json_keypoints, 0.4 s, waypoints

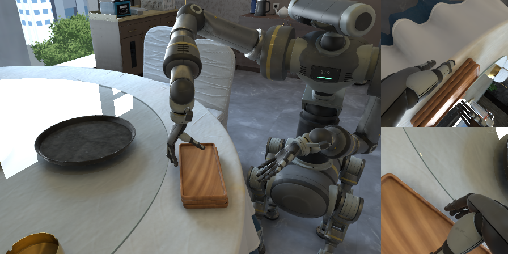R 656 -307 55, -25 51 -83, 42 -71 -56, 81, tips 13 -10 103, 18 89 104, 3 90 105, -11 90 102, -24 88 86. L 524 -100 51, 57 -72 39, -40 17 90, 41, tips 58 -73 73, 29 -122 79, 5 -132 81, -19 -125 78, -41 -104 69. Camera 1337 66 553, -78 -42 -46, -48 88 1
{"right": {"points": [685.3, -367.9, 153.9, 634.6, -271.2, 83.0, 677.2, -342.8, 26.5], "thumb": [12.5, -10.4, 103.3], "index": [17.7, 89.0, 104.3], "middle": [3.3, 89.6, 105.3], "ring": [-10.5, 89.9, 102.2], "little": [-23.6, 87.9, 85.8]}, "left": {"points": [454.7, -13.3, 4.6, 511.6, -94.6, 78.6, 535.7, -105.0, 23.4], "thumb": [58.1, -73.4, 73.0], "index": [28.7, -122.0, 79.2], "middle": [5.1, -132.4, 81.5], "ring": [-19.1, -124.5, 78.0], "little": [-41.3, -103.8, 69.2]}}

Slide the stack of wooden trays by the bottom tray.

{"right": {"points": [687.6, -366.3, 100.8, 637.2, -269.8, 29.6, 679.9, -341.4, -26.7]}, "left": {"points": [459.7, -17.8, -8.1, 516.2, -99.7, 65.7, 540.6, -109.9, 10.1], "thumb": [57.6, -73.4, 72.9], "index": [28.9, -123.2, 78.2], "middle": [5.2, -132.3, 81.5], "ring": [-19.2, -124.5, 78.0], "little": [-41.2, -103.7, 69.3]}}
